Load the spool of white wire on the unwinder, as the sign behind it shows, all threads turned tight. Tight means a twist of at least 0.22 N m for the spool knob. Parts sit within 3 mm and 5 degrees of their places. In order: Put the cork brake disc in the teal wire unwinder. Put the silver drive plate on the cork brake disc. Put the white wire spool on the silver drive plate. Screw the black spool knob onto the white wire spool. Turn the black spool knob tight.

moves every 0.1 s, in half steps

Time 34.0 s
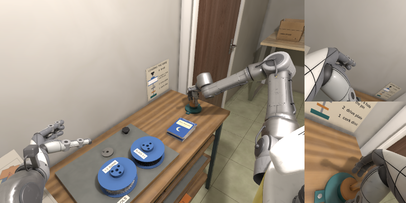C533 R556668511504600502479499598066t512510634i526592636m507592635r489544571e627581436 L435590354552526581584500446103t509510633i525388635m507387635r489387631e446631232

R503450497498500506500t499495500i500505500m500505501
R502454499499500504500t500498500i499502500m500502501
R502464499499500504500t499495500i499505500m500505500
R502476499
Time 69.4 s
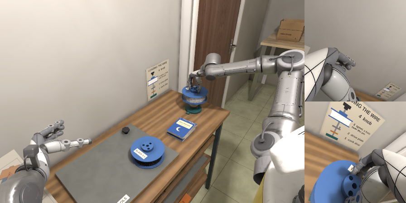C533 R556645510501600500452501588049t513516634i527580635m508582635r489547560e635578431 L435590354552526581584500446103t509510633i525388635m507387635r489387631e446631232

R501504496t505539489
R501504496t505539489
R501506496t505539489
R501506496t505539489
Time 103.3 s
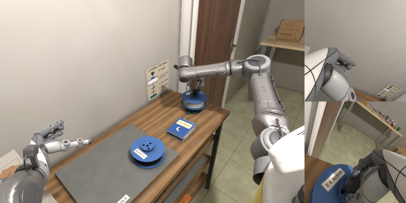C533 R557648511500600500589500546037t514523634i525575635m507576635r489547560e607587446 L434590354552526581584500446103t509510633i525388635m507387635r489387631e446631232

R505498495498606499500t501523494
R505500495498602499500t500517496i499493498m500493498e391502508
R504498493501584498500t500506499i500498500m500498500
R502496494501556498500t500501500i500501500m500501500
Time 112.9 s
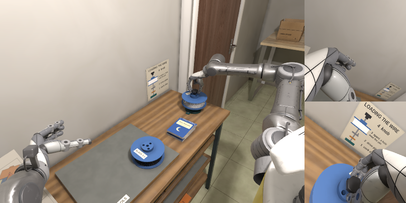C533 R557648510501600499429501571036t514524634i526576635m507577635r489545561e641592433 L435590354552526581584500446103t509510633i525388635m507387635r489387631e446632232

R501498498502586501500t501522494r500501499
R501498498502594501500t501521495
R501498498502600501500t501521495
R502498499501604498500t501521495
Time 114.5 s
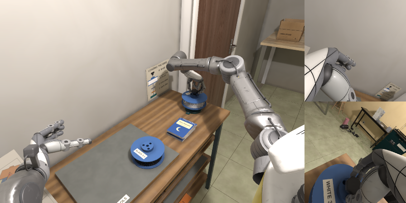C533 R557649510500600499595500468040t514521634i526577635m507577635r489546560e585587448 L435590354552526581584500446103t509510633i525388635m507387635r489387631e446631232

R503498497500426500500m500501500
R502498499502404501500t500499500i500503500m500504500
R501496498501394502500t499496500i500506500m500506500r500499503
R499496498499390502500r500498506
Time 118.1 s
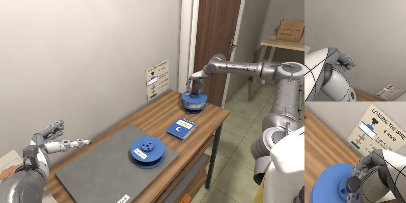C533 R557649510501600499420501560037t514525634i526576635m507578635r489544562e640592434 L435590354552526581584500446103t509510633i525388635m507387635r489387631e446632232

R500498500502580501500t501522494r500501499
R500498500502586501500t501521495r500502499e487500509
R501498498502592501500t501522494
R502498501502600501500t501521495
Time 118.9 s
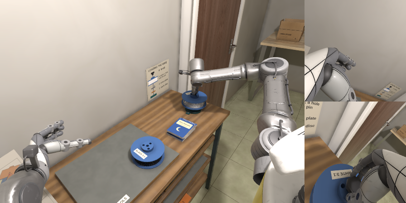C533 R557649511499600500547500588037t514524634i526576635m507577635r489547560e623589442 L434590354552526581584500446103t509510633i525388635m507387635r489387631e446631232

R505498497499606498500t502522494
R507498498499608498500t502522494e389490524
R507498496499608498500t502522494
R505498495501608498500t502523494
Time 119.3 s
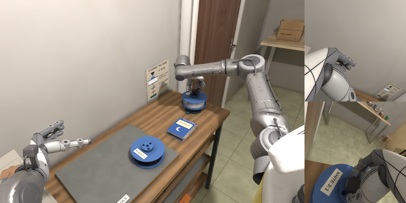C533 R557649511499600500593501537037t514524634i526576635m507577635r489547560e602587447 L434590354552526581584500446103t509510633i525388635m507387635r489387631e446631232

R506500493499602498500t501517496i499494498m500494498e393508509
R504498493498584499500t500506499i500498499m500498499e408504503
R504498495500558500500t500501500i500501500m500501500e433506502
R504498495500510500500t500501500
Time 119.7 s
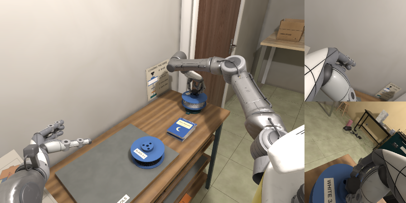C533 R558649511500600500594500466039t514522634i526576635m507577634r489547560e585588448 L435590354552526581584500446103t509510633i525388635m507387635r489387631e446631232

R502498494500464500500t500501500i500502501m500502501
R501498496500426500500t500500499i500502500m500502500
R501498498500404500500t500499500i500504500m500504500
R501498498499392502500t499496500i500507500m500506500r500499503
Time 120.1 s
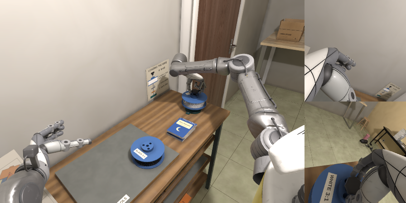C533 R558649511501600499599499510043t514520634i526578635m507580635r489547560e596586447 L435590354552526581584500446103t509510633i525388635m507387635r489387631e446631232

R501498498499390502500t499496500r500497506
R499498498501390502500r500497507
R497498495501390502500t500499500r500498507
R497496495499390502500t500501500
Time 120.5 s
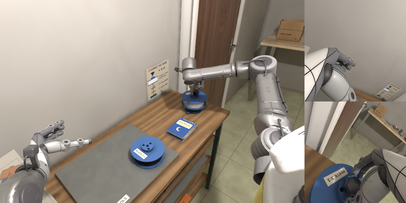C533 R557649511501600499562500578052t513516634i526584635m507585635r489543568e618588443 L435590354552526581584500446103t509510633i525388635m507387635r489387631e446631232

R497496495499390502500t500501500r500500503
R499496496501388502500e587520465
R500496494501390502500r500500501
R500496494501394504500
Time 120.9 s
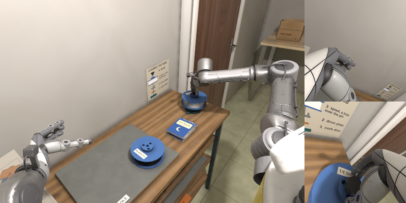C533 R557649510502600499487501599052t513517634i526584635m507585635r489543571e636591436 L435590354552526581584500446103t509510633i525388635m507387635r489387631e446631232

R500496494501400504500
R499494496501408504500
R499494498501414502500e502508501
R501494498501420502500
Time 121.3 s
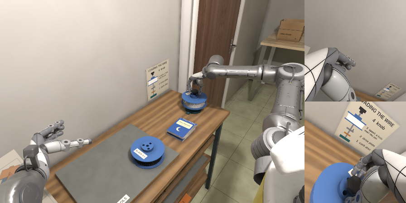C533 R557649510501600499427502569052t513517634i526584635m507585635r489543571e640593434 L435590354552526581584500446103t509510633i525388635m507387635r489387631e446631232

R501494498501422502500
R501496496501422502500
R501494496499420502500
R501496496500416500500
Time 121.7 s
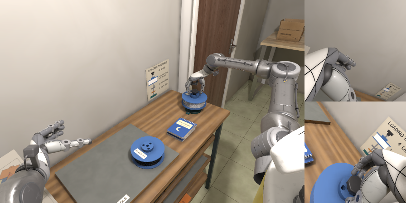C533 R558649510501600500402501517052t513517634i526584635m507585635r489543571e633591438 L435590354552526581584500446103t509510633i525388635m507387635r489387631e446631232

R499494498500416500500t500502500i499498500m500499500
R499494498500428500500t501505500i499495500m500495500
R499494496499444502500t501508500i500491500m500492500
R501496496499468502500t502510500i500490500m500490500
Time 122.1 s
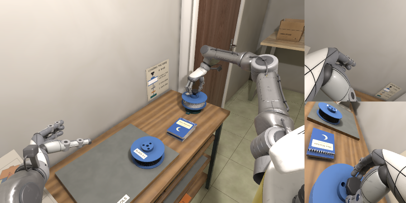C533 R557649510499600500406500465043t514521634i525579635m507580635r489543571e614586444 L434590354552526581584500446103t509510633i525388635m507387635r489387631e446631232

Rt500499500i500495500m500495500
R501498496501498498500t500500499i500499500m500499500
R501498496t501509499i499496499m500496499r500500499
Rt502519496i499492498m500493497r500500497
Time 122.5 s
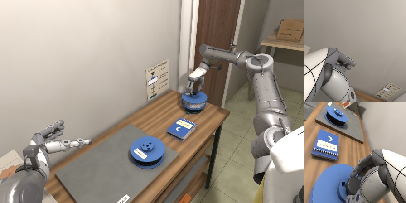C533 R557649510500600500408500460039t514521634i526575636m507577635r489543571e612586444 L435590354552526581584500446103t509510633i525388635m507387635r489387631e446631232

Rt502525494i499489497m500490496
Rt502524494r500500497
R501498496500512500500t502527493i498487497m499488496r500500497
R501498496500532500500t502528493r500500497
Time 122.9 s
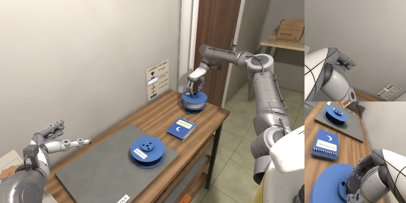C533 R557649510500600500407500464036t514523634i526574635m507576635r489543567e613586444 L435590354552526581584500446103t509510633i525388635m507387635r489387631e446631232

R503498497500556500500t502528492r500500497
R503500497500576500500t502528492m500488496r500501497
R502500499502584501500t502528492i499486496r500501497
R501498498502584501500t502527492m500487496
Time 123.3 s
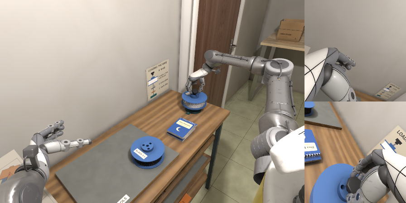C533 R557649510501600500401501513036t514524634i526575636m507576635r489544563e631590438 L435590354552526581584500446103t509510633i525388635m507387635r489387631e446631232

R501498498502580501500t502527492i498486496r500501498
R501498498502576501500t502527492
R501498496502576501500t502527492r500501499
R501498498502576501500t502527492r499502499
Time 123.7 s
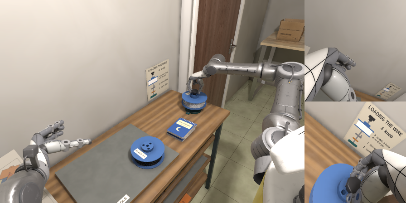C533 R557649510501600500424501565036t514524634i526575635m507577635r489545561e640592433 L435590354552526581584500446103t509510633i525388635m507387635r489387631e446631232

R501498498502582501500t502527492
R503498497500590500500t502527492e480500513
R502498499500596500500t502527492
R502498499501602498500t502526493
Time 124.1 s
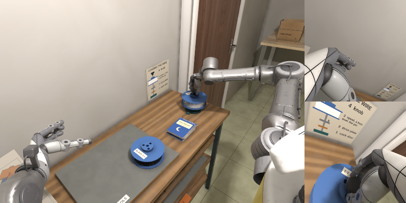C533 R557649510500600499479500598036t514524634i526575635m507577635r488547560e637591435 L435590354552526581584500446103t509510633i525388635m507387635r489387631e446631232

R502498499501608498500t502527492
R502498499501608498500t502526492
R505498497499608498500t502527492
R505498497499608498500t502527492
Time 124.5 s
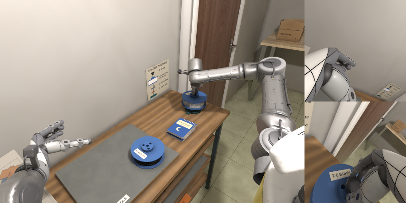C533 R557649511499600500555500583036t514524634i526575635m507576635r488547560e621588442 L435590354552526581584500446103t509510633i525388635m507387635r489387631e446631232

R505498497499608498500t502527492e387492530
R505498495499608498500t502527492
R505498495499608498500t502527492
R504498495499608498500t502527492e388506512
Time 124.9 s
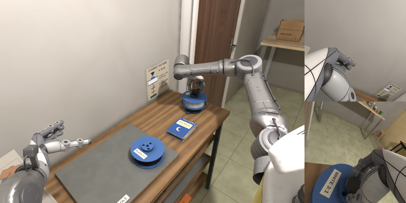C533 R557649511500600500598500518036t514523634i526574635m507576635r488547560e599588447 L435590354552526581584500446103t509510633i525388635m507387635r489387631e446631232

R504498493501596498500t502528492e398502506
R502498494501574498500t502528492e413498498
R504498495500548500500t502528492
R503498497t502528492
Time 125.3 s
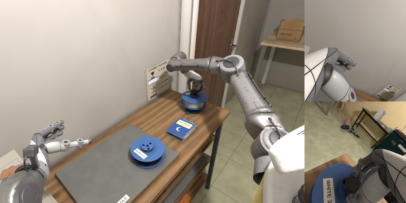C533 R557649510500600500594500466036t514523634i527574635m507575635r488547560e584587448 L435590354552526581584500446103t509510633i525388635m507387635r489387631e446631232

Rt502528492m499489496
Rt502529492
Rt502529492
Rt501515497i498493498m500494498
R503498497500504500500t500499500i500499500m501500500
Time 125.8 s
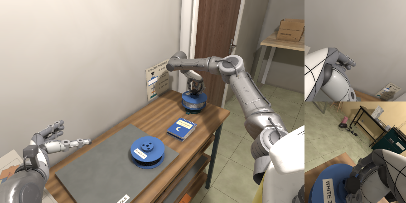C533 R557649510500600499593500463037t514522634i527574635m507575635r488547560e583587448 L435590354552526581584500446103t509510633i525388635m507387635r489387631e446631232

Ri500501500m500501500
Rm500501500
R501498498t500501500i500501500m500501500
Rt500500499i500501500m500502500
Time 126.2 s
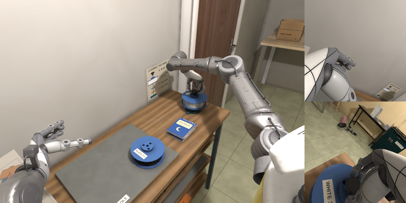C533 R558649510500600499592500461041t514520634i527576635m507577635r488547560e583588448 L435590354552526581584500446103t509510633i525388635m507387635r489387631e446631232

Rt499497500i500506500m500505500
Ri499507500m500506500r500498505
Rt500498500i499505500r500499505
Rt500501500i499502500m500502500r501499506
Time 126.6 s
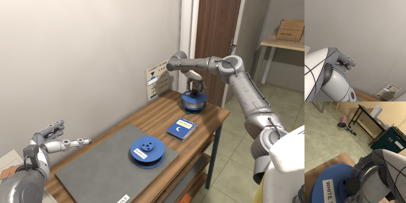C533 R558649510500600499592500461049t513517634i527582635m507582635r488545564e583588448 L435590354552526581584500446103t509510633i525388635m507387635r489387631e446631232

Rr501499505
Rt500502500r500499505
Rr500498504
hold
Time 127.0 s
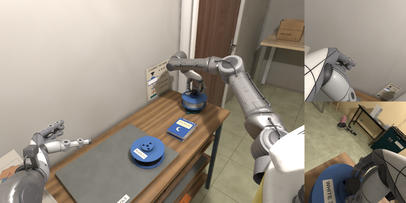C533 R558649510500600499592500461048t513519634i526582635m507583635r489544570e583588448 L435590354552526581584500446103t509510633i525388635m507387635r489387631e446631232

hold
R501482496t499496500i500504500m500504500
R501464496t500498500i500502500m500502500e483484493
R502444492504496499500t499495500i499505500m500505500e489464487
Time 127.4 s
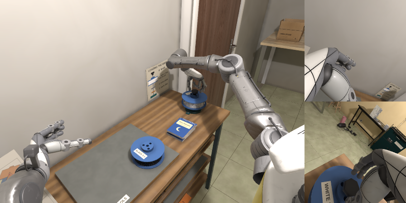C533 R558644510500600500592500462053t513517634i526585635m507585635r489543571e582586447 L435590354552526581584500446103t509510633i525388635m507387635r489387631e446631232

R503432488507490498500t500498500i499502500m500501500e503454482
R505438483511480497500t499496500i500505500m500504500e529458485
R504456478515472498500t500499500i500501500m500501500
R507470477518468497500t499496500i500504500m500504500
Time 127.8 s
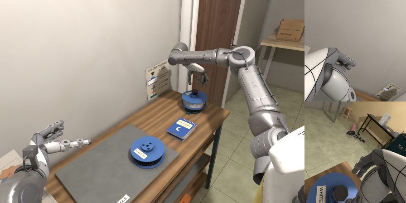C533 R558633508501600509597501477059t512513634i526589635m507589635r489543571e591577444 L435590354552526581584500446103t509510633i525388635m507387635r489387631e446631232

R507474477520468497500t500499500i500501500m500501500
R505476474520468497500t499496500i500504500m500504500
R505476474518468497500t500499500i500501500m500501500
R505476474518466495500t499496500i500504500m500504500
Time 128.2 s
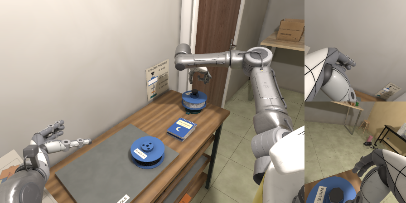C533 R559628503499597524600500502065t512510634i525592635m507592635r489543571e606578443 L435590354552526581584500446103t509510633i525388635m507387635r489387631e446631232

R505476476520466495500t500499500i500501500m500501500
R507478477518468497500t499496500i500503500m500504500
R509478477517470499500t500498500i500501500m500501500
R506480481515474498500t500497500i500503500m500503500e538514492
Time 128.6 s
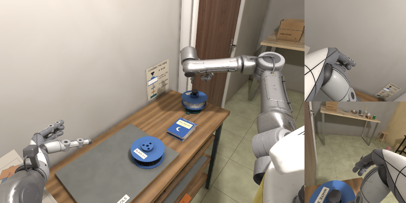C533 R560624500494593536597496526072t511507634i526594635m507595635r489543571e618583441 L435590354552526581584500446103t509510633i525388635m507387635r489387631e446631232

R504484485513478498500i500502500e527510493
R501490488507488498500e512502495
Re501496498
R501498498500500500500
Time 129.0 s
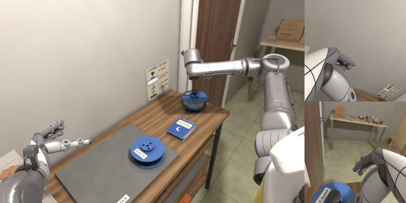C533 R560622498493592540594493533074t511506634i526596635m507596635r489543571e622585440 L435590354552526581584500446103t509510633i525388635m507387635r489387631e446631232

R502496499502498501500
R504494495504494501500
R504494493502494499500
hold
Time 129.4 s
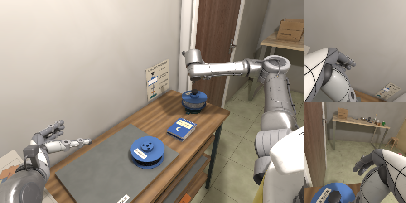C533 R560622498491591541593493536074t511506634i526596635m507596635r489543571e624586440 L435590354552526581584500446103t509510633i525388635m507387635r489387631e446631232

hold
hold
hold
hold
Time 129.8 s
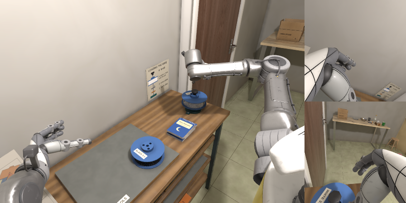C533 R560622498492591541593492536074t511506634i526596635m507596635r489543571e624586440 L435590354552526581584500446103t509510633i525388635m507387635r489387631e446631232

hold
hold
hold
hold
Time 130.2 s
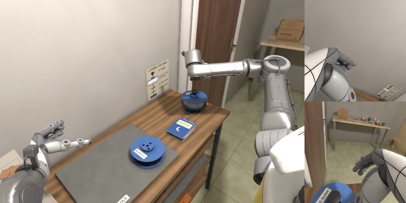C533 R560622498492591541593492536074t511506634i526596635m507596635r489543571e624586440 L435590354552526581584500446103t509510633i525388635m507387635r489387631e446631232

hold
hold
hold
hold
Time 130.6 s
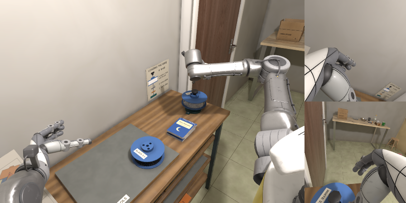C533 R560622498492591541593492536074t511506634i526596635m507596635r489543571e624586440 L435590354552526581584500446103t509510633i525388635m507387635r489387631e446631232

done
